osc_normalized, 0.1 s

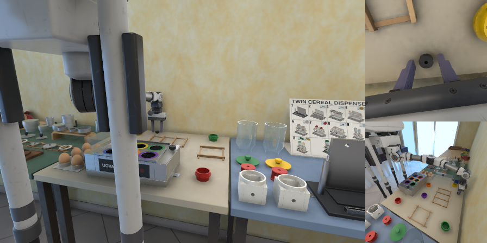R 926 101 21, 0 0 -100, -10 99 0, 45. Base. Camera -193 -347 370, 94 23 -23, 24 -97 1

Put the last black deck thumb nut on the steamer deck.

[0.000, 0.000, 0.000, 0.000, 0.000, 0.000, 0.86, 0.000, 0.000, 0.000]
